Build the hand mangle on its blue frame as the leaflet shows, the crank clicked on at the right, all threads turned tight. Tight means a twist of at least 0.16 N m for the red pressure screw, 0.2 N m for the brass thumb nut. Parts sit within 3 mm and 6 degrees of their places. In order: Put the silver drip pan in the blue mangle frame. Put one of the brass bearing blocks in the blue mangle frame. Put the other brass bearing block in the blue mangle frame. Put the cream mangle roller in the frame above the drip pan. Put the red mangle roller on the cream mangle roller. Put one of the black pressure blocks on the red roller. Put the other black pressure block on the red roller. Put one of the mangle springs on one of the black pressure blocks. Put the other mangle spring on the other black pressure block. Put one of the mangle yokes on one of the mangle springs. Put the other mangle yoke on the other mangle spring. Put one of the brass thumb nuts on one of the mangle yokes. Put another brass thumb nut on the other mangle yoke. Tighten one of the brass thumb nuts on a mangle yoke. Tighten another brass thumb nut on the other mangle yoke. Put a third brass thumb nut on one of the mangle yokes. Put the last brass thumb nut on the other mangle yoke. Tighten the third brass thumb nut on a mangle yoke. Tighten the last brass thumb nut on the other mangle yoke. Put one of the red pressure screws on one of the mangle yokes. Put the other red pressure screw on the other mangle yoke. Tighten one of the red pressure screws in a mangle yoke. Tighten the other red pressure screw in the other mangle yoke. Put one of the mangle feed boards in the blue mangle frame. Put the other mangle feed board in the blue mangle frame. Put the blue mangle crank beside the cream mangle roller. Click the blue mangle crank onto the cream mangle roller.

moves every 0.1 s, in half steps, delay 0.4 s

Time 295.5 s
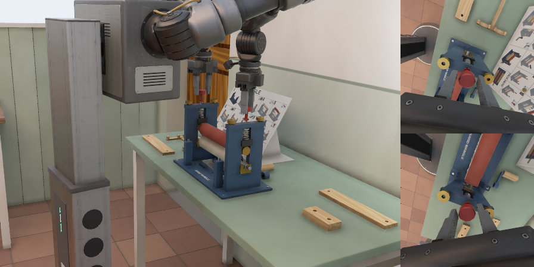C515 R540576594500600500527500596039e572477550 L504575665500600500569500573040e467482708

hold
R499500498500500500500
R499500498500512500500 L498500501500510500500
R500500500500546500500e498494501 L498500501500548500500e501492496
R499500498500584500500 L500500500502586499500
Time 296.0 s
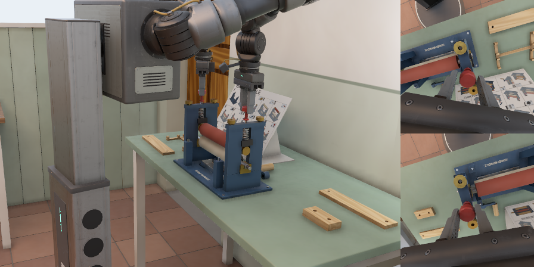C515 R540576594500600500457500590030e573478550 L504575665500600499504501600040e467484709

R500500500500606500500 L500500500502606499500
R500500500501614502500e499496498 L500500500500614500500
R500500500501616502500 L500500500500616500500
R500500500501616502500 L500500500502616499500e501488496
R500500500501614502500 L500500500501616497500
